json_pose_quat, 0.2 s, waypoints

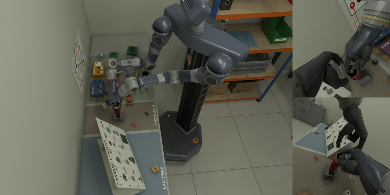R 458 -228 167, 2 26 -96, 75 64 19, 0, tips 33 78 95, 28 110 122, 6 40 64, -10 37 59, -22 37 55. L 502 -175 211, 3 -2 -100, -79 61 -4, 50, tips 15 -14 124, 24 -79 125, 6 -80 126, -10 -40 66, -21 -39 59. Base. Camera 871 578 1379, -38 -45 -81, -77 64 0
{"right": {"position": [0.458, -0.228, 0.167], "rotation": [0.047, -0.408, -0.903, -0.124], "gripper": 0.000, "thumb": [0.033, 0.078, 0.095], "index": [0.028, 0.110, 0.122], "middle": [0.006, 0.040, 0.064], "ring": [-0.010, 0.037, 0.059], "little": [-0.022, 0.037, 0.055]}, "left": {"position": [0.502, -0.175, 0.211], "rotation": [0.008, -0.439, 0.898, -0.017], "gripper": 0.050, "thumb": [0.015, -0.014, 0.124], "index": [0.024, -0.079, 0.125], "middle": [0.006, -0.080, 0.126], "ring": [-0.010, -0.040, 0.066], "little": [-0.021, -0.039, 0.059]}, "base": [0.000, 0.000, 0.000]}

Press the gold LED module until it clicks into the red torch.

{"right": {"position": [0.458, -0.228, 0.159], "rotation": [0.047, -0.414, -0.900, -0.126], "thumb": [0.034, 0.078, 0.096], "index": [0.028, 0.110, 0.121], "middle": [0.005, 0.040, 0.064], "ring": [-0.010, 0.038, 0.059], "little": [-0.021, 0.037, 0.055]}, "left": {"middle": [0.006, -0.080, 0.125], "little": [-0.021, -0.040, 0.059]}}
